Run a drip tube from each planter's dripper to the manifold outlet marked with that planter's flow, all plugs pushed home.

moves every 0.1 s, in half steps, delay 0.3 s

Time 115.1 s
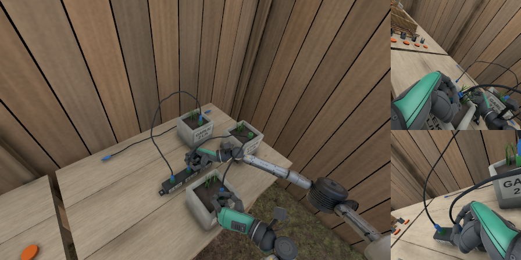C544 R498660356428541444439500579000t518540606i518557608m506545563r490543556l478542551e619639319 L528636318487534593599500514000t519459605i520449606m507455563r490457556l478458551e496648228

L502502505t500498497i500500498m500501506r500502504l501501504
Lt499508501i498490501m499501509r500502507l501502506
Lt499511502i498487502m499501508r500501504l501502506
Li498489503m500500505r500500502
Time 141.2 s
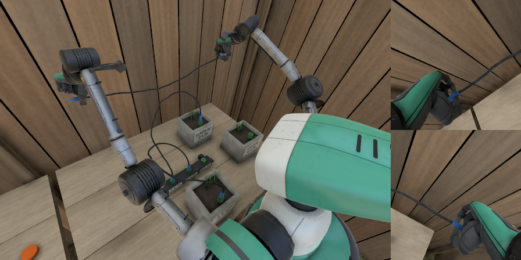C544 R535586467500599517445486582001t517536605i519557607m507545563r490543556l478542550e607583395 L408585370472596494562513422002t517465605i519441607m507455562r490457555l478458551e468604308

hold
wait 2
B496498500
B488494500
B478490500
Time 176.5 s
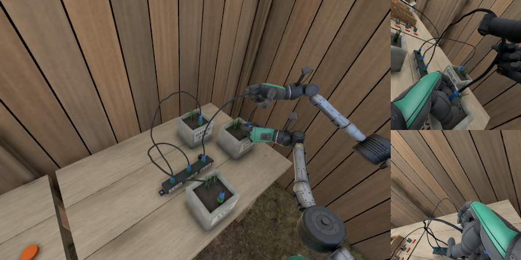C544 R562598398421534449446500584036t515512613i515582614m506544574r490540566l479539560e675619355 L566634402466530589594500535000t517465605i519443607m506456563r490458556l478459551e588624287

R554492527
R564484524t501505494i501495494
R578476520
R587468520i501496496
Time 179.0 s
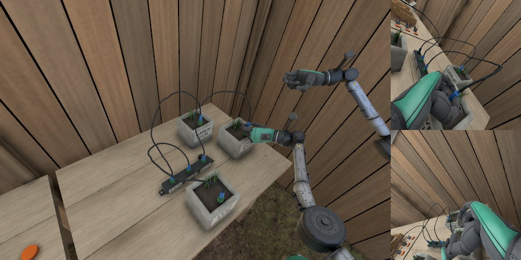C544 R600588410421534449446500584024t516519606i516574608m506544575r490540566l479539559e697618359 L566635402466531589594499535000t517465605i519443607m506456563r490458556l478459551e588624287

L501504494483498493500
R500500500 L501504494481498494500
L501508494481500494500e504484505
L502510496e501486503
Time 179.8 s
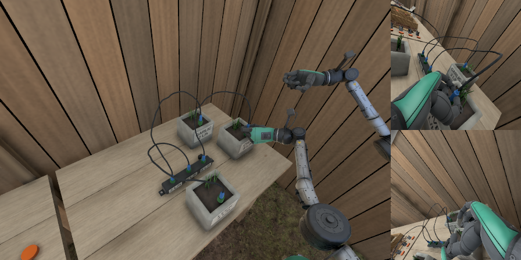C544 R600588410421534449446500584024t516519606i516574608m506544575r490540566l479539559e697618359 L566637401468545583593501536000t519465605i519443607m506456563r490458556l478459551e589621288

L503508499
hold
hold
hold
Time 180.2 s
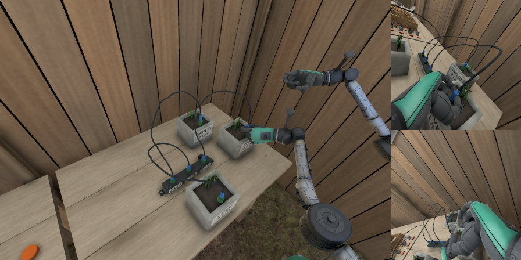C544 R600588410421534449446500584024t516519606i516574608m506544575r490540566l479539559e697618359 L565637401468546583593501536001t520465605i519444607m506455562r490457556l478459551e589621288

hold
hold
hold
hold
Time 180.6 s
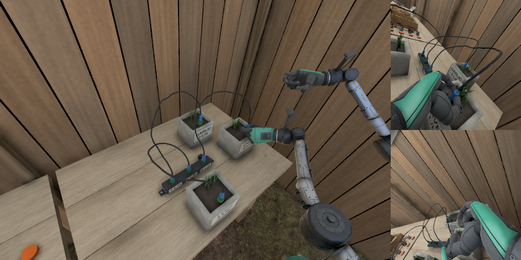C544 R600588410421534449446500584024t516519606i516574608m506544575r490540566l479539559e697618359 L565637401468546583593501536001t520465605i519444607m506455562r490457556l478459551e589621288

hold
L504510497
L504512497
L504514497
L504516497
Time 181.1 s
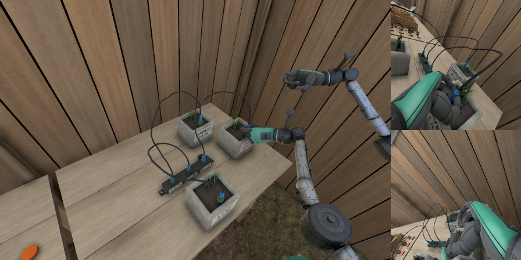C544 R600588410421534449446500584024t516519606i516574608m506544575r490540566l479539559e697618359 L566637401468545583593501536001t520465605i519444607m506455562r490457556l478459551e589621288

L505516498
L504514500
L504508502
L502502501t499486493i503515491
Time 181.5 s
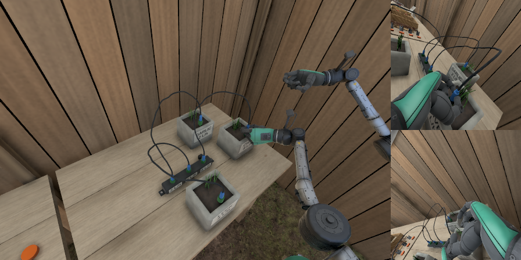C544 R600588410421534449446500584024t516519606i516574608m506544575r490540566l479539559e697618359 L565638400467545583593501536001t521465605i519444607m506455562r490457556l478459551e588621287

L502500501t500495498i501506497
L503500499t500501500i501500500
L503498499i500499500
L503496499502500501500t500502499i500499499
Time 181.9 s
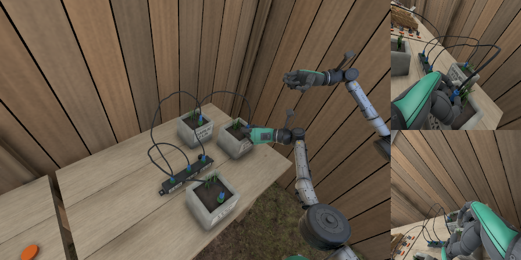C544 R600588410421534449446500584024t516519606i516574608m506544575r490540566l479539559e697619359 L565638401468546583593501536002t521466606i519443607m506455562r490457556l478459551e588621287

L503490499508500502500t500502499i499499499
L501484498511500504500
L501482498513500505500t500501500i500499500
L501482498511500504500
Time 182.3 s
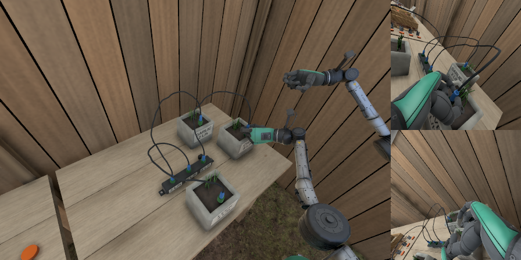C544 R600588410421534449446500584024t516519606i516574608m506544575r490540566l479539559e697618359 L566636401467543584593500536006t521468605i518441607m506455562r490457556l478459551e588621287

L499490497507500504500m500500501
L500496500t499499501i500498501m500501505r500501504l501502502
L500500500t498499501m500502507l500502505
Lt497499501i499498501m500502508r500503504
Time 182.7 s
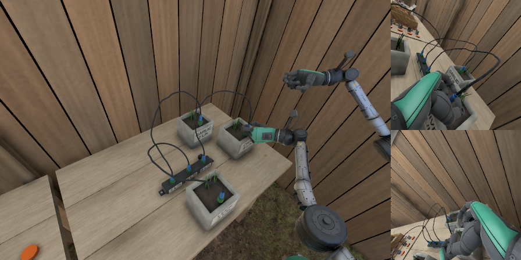C544 R600588410421534449446500584024t516519606i516574608m506544575r490540566l479539559e697618359 L566633400466536587593501536007t521469605i519440607m506455563r490458556l478459551e585621286

Lt498500500m500500506r500501505
Lm500500504r500500505l501500502
hold
Lr500500502l501500502
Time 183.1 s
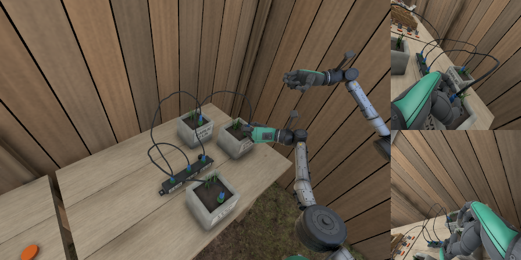C544 R600588410421534449446500584024t516519606i516574608m506544575r490540566l479539559e697618359 L566633400466536587593501536006t518468606i518438608m506457572r490460562l478461556e586621286

L500498500m500500501l500500502
L501498503t500496501i501504500l500500502
Li501505500
Lt500496500i501505500
Li500505500
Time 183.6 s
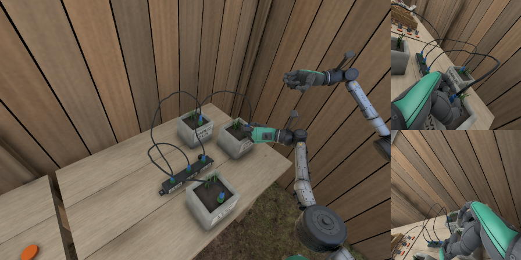C544 R600588410421534449446500584024t516519606i516574608m506544575r490540566l479539559e697618359 L566633401466536587593501536005t518467606i518438608m506457574r490460566l478461559e586621287

Li500505500
Lt500502499i500501499
Lt500496497i501506496m500500498r500500498l500500499
Lt501489494i502510493m500500497r500500497l501500497
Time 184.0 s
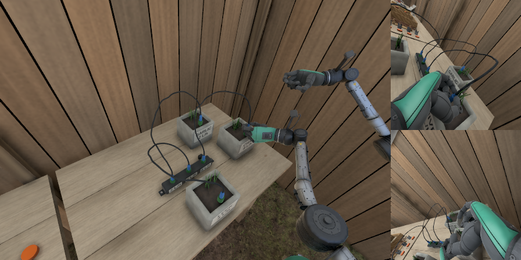C544 R600588410421534449446500584024t516519606i516574608m506544575r490540566l479539559e697618359 L566633401466536587593501536000t518464607i519443609m506457574r490460566l478461560e586621287

Lt502486492i503512492m500500497r500500497
Lt502485492i503514491m500500497r500500497l501499497
L501500498i503514492m500500497r500500497
L498504499m500500497r500500497l500500498
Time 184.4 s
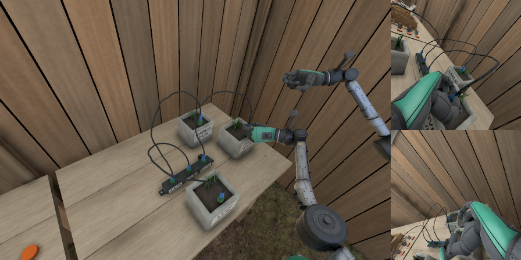C544 R600588410421534449446500584024t516519606i516574608m506544575r490540566l479539559e697618359 L566633401466536587593501536000t518464605i519446607m506457572r490460564l479461557e586621287

L498508499t501485492i503514491m500500497r500500497l500500498
L498512499i503515491m500500497l500500498
L497518501m500500497r500499497l500499498
L496524500m500500497l500499498
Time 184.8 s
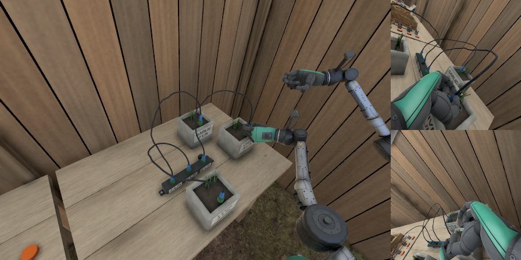C544 R600588410421534449446500584024t516519606i516574608m506544575r490540566l479539559e697618359 L566633401466536587593501536000t518463605i519446607m507457568r490460560l479460555e586621287

L497530501m500499498
L496534503r500499499l500499499
L496536503
L496536503
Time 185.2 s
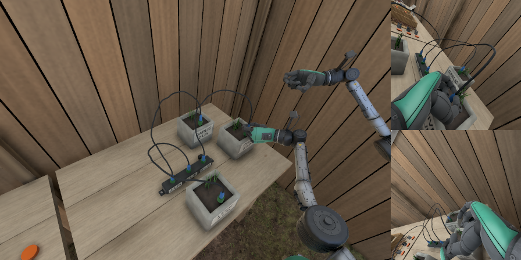C544 R601588410421534449446500584024t516519606i516574608m506544575r490540566l479539559e697618359 L565634401466535587593501536000t518463605i519446607m507456564r490459557l478459552e586622287

L496522503m500499499r499498499
L497512501
L498504499
L498502499
